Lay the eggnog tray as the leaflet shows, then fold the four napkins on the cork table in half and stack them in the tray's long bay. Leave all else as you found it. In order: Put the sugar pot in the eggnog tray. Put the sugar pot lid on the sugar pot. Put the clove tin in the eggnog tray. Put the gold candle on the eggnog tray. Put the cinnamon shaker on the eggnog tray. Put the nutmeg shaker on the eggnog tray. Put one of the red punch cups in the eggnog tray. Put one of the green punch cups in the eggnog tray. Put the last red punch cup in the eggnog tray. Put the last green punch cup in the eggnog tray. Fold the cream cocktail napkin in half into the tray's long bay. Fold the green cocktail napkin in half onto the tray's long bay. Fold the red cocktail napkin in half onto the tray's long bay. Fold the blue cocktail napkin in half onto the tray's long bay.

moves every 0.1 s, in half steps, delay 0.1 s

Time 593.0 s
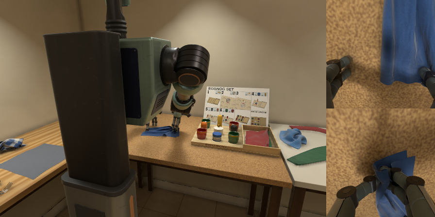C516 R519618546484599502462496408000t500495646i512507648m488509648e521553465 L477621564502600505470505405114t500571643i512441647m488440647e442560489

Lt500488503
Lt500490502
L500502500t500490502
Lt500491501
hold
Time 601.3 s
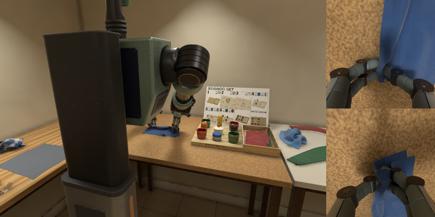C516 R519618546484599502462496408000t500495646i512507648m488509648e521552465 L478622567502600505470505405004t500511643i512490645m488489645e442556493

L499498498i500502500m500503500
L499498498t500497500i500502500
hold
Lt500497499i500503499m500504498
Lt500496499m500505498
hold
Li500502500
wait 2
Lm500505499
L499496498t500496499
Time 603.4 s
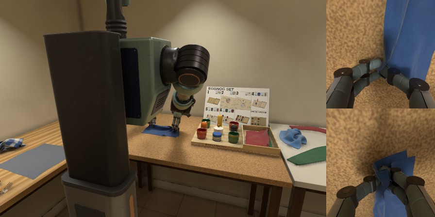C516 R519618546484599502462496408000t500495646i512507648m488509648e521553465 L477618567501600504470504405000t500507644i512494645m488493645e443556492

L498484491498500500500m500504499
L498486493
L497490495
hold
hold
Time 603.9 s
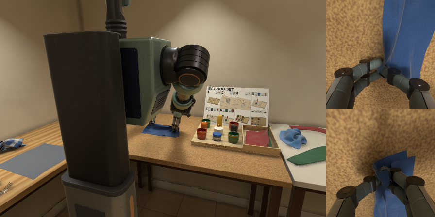C516 R519618546484599502462496408000t500495646i512507648m488509648e521553465 L477615565501600503471503404000t500507644i512494645m488493646e442557491

Lm500504498
hold
R499488496e503486505 L500488498e502484507
R499474496e503470505 L500472498e502468507
R499458498e503454505 L499456496e501454504
R499448496e503450505 L499448496e501450504
R499440496e501450504 L499442496e501448504
R501444496e503450505 L499446498e500448506
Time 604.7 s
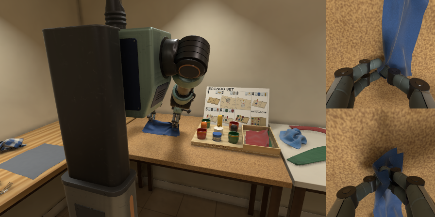C516 R519610546484599502462496408000t500495646i512507648m488509648e521545465 L477607565501600502471503404000t500507644i512494645m488494645e443550491

R501452496e505450505 L499454498e500450506
R501460496e505450505 L499460498e500450506
R500470498e507450506 L500470498e500452506
L500484498
R499496496
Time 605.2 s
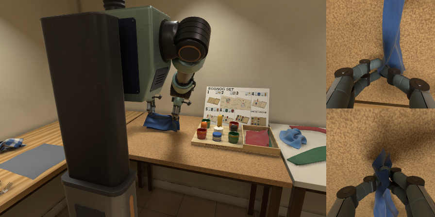C516 R519598546484599502462496407000t500495646i512507648m488509648e521533465 L477596565501600503471503404000t500507644i512494645m488494645e442538491

hold
L499496498
hold
hold
hold
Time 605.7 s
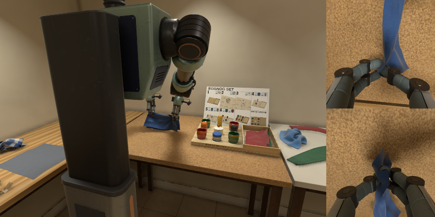C516 R519598546484599502462496408000t500495646i512507648m488509648e521533465 L477595566501600503471503404000t500507644i512494645m488494645e442537491

hold
hold
hold
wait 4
R499496496 L499496496500502500500
R497494495498502501500 L499496498
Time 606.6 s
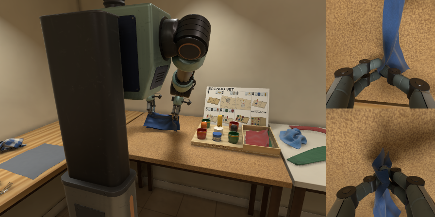C516 R519598546484599502462496408000t500495646i512507648m488509648e521533465 L477595565501600503471503404000t500507644i512494645m488494645e442537491

R496492493498504501500 L499494498500504502500
R496490493496504501500 L496490499500506502500
R493492488493506502500 L496488499498508500500
R491486487493508504500 L494486499498508500500
R489486487493508504500 L494484499498510501500
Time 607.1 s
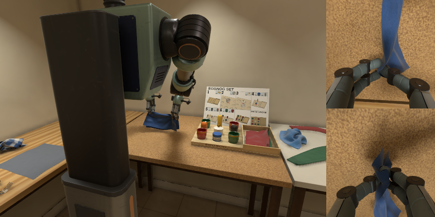C516 R518596545482598499459492409000t500495646i512507648m488509648e521532465 L477594566501600502466502406000t500507644i512494645m488494645e442537492

R487484486491508504500 L494484499500512502500
R485484486489510503500 L494482500500512502500
R485484484488510505500 L492482500498514501500
R484482483488512505500 L492480500498516501500
R484482482488512505500 L492480498498514501500
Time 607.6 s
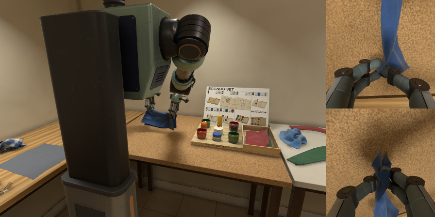C516 R514593541478597492452482414000t500495646i512507648m488509648e521530466 L475590566499600500456500410000t500507644i512494645m488494645e442535493

R482480481488512505500 L494478500498514501500
R482480483488514507500 L494478500498516501500
R482480483486514507500 L492478498498518501500
R482480481486512507500 L492478498497516503500
R480478483486512507500 L494478499497516503500
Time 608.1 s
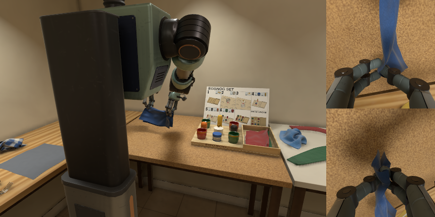C516 R509588538471594484443469424000t500495646i512507648m488509648e520529467 L473585567498600498443497418000t500507644i512494645m488494645e442533495

R482480483486514505500 L494478499498516501500
R482480483488514505500 L494478499498516501500
R482482483488512505500 L494480499498516501500
R482482483488512505500 L495480497498516501500
R484482483488512505500 L495482497498514501500
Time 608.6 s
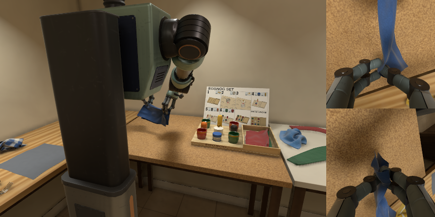C516 R504584534464590476436458436000t500495646i512507648m488509648e520529468 L472580567495600495431494428000t500507644i512494645m488494645e442531497

R485484486488510505500 L496482499498512501500
R487484486490508506500 L497482497498512501500
R488486489493508504500 L497484497498512501500
R488488489493508504500 L497486497500510502500
R490488489493508502500 L497488497500508500500
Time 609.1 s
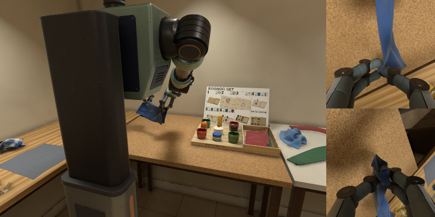C516 R500580531457586472433449446000t500495646i512507648m488509648e519529467 L471576567494600494423491437000t500507644i512494645m488494645e442529498

R492492490496506501500 L499492496500506500500
R494494492498502501500 L499492496
R495496495498502501500 L500494498500502500500
R499496496 L500496498
hold
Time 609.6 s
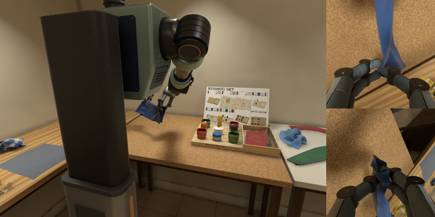C516 R497578530455584470431446452000t500495646i512507648m488509648e519529467 L470574567493600494420491441000t500507644i512494645m488494645e442528498

hold
L499498496
hold
R501492496e505486505 L499490496e501484504
R501476496e505472505 L499476498e501470504
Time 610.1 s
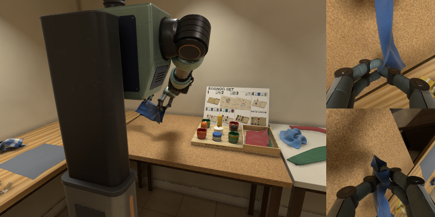C516 R498578530454584470431445452000t500495646i512507648m488509648e519529467 L470574567493600494420491441000t500507644i512494645m488494645e442528498

R499460496e503458505 L500460498e500456506
R499450496e503452505 L499450496e500450506
R499448496e503450505 L499446496e501448504
R499452496e503450505 L499452496e501448504
R499464496e505450503 L499464496e501450504
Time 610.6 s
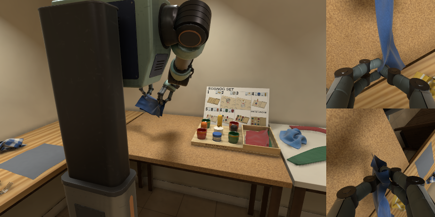C516 R498567530454584470431445452000t500495646i512507648m488509648e519520467 L470562567493600494420491441000t500507644i512494645m488494645e442519499

R501484496
hold
L500498498
hold
hold
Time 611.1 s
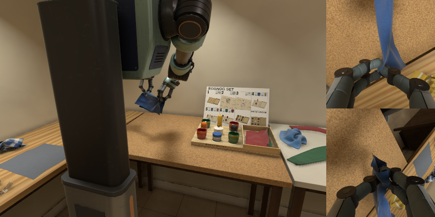C516 R498564530454584470431445452000t500495646i512507648m488509648e519514467 L470560567493600494420491441000t500507644i512494645m488494645e442514498

hold
hold
hold
hold
hold
B501500495
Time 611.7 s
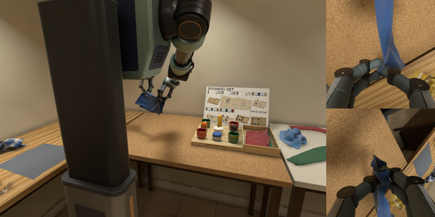C516 R498564530454584470431445452000t500495646i512507648m488509648e519514467 L470559567493600494420491441000t500507644i512494645m488494645e442514498

B503501482
B506501466
B509501451
B512501440
B513502433
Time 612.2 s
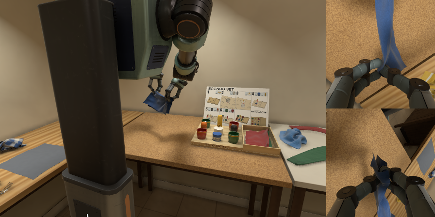C516 R512564528451584475426446460000t500495646i512507648m488509648e525514464 L489559568493600495414491450000t500507644i512494645m488494645e452514502

B513502429
B513501430
B512501437
B510501447
B508501457
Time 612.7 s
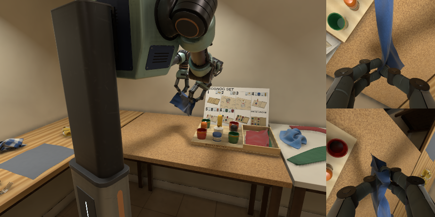C516 R545564518447584488419445480000t500495646i512507648m488509648e541515453 L533559562491600497404490473000t500507644i512494645m488494645e479514508

B505501472
B502501488
B503502491
B509505481
B517509465
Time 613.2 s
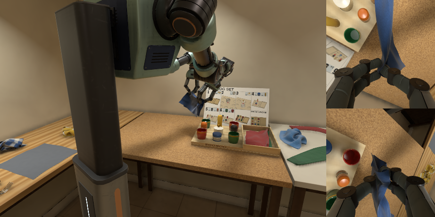C516 R554563513446584493417445486000t500495646i512507648m488509648e546515447 L546559558491600498402491482000t500507644i512494645m488494645e490514508

B524513451
B530516440
B534517433
B535517430
B536517427
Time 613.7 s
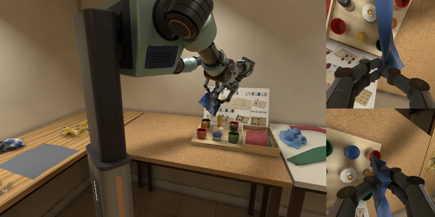C516 R579564508445584504416445504000t500495646i512507648m488509648e556514446 L581560555491600499400491502000t500507644i512494645m488494645e513513517

B534517430
B531516436
B527514443
B521511455
B516508467
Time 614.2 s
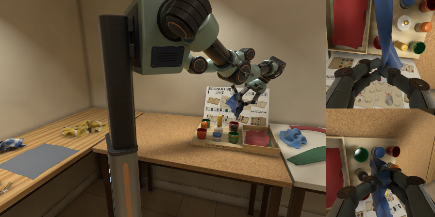C516 R606564496448584517420445524000t500495646i512507648m488508648e568515441 L618560540490600502404490526000t500507644i512494645m488494645e544514520

B509505481
hold
hold
hold
hold
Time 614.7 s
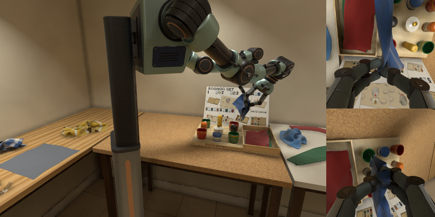C516 R610564492449584520421445528000t500495646i512507648m488508648e571515439 L625559536491600502405491531000t500507644i512494645m488494645e552514519

hold
hold
hold
hold
hold
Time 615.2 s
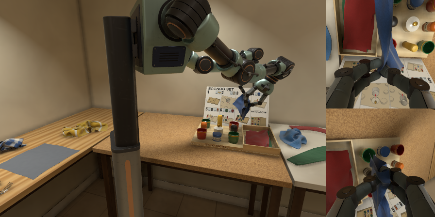C516 R610564492449584520421445528000t500495646i512507648m488508648e572514439 L625560536491600502405491531000t500507644i512494645m488494645e553514519

hold
hold
hold
R503498495500500498500 L503498497500500498500
R506498491 L506498493501500496500
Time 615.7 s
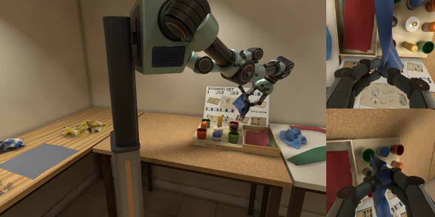C516 R610564492449584520421445528000t500495646i512507648m488508648e572514439 L625559536491600502405491531000t500507644i512494645m488494645e553514519

R509496490499502496500 L511496490500500494500
R509496490500502494500 L513496489500502494500
R509498490500502494500 L513496489500502494500
R511498490500502494500 L513498489501502494500
R509498490 L511498490501500494500
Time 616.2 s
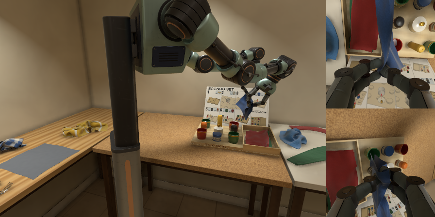C516 R614564490453586520419449529000t500495646i512507648m488508648e572515438 L629559534496600502405496532000t500507644i512494645m488494645e553513518

R506498491501500496500 L508498492500500494500
R506498493501500496500 L506498493
R503498495501500496500 L503498495
L501496496500500498500
hold
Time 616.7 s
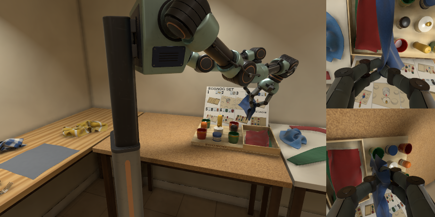C516 R616564489456588521417452529000t500495646i512507648m488508648e572515437 L632559532499600502405499532000t500507644i512494645m488494645e554512517

hold
L496498499
hold
hold
L496498499
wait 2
R496500499 L496502499
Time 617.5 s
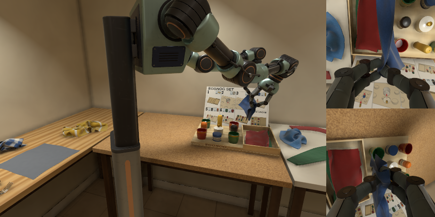C516 R616564489456588521417452529000t500495646i512507648m488508648e572516437 L632559532500600502405499532000t500507644i512494645m488494645e554512517

R496510499e506508500 L496512499e503508503
R497526497e506524500 L496526499e503524503
R497540497e506534500 L496540499e503534503
R499550498e506534500 L498550500e501536502
R499546498e506534500 L496546499e503536503
